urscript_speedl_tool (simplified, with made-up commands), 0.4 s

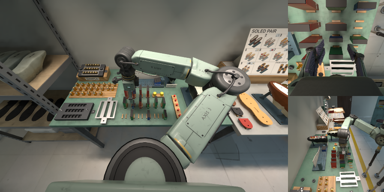R -73 444 366, 0 100 0, 1 0 -100, 63. Base. Head 1 50. Camera 544, 0 77 64, 100 0 0

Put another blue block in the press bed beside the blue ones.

speedl(in_tool([-0.003, 0.002, 0.072, 0.00, 0.00, 0.00]), a=5)
rq_move(122)
set_base([0.000, 0.000, 0.000])
set_head([0.00, 0.00])
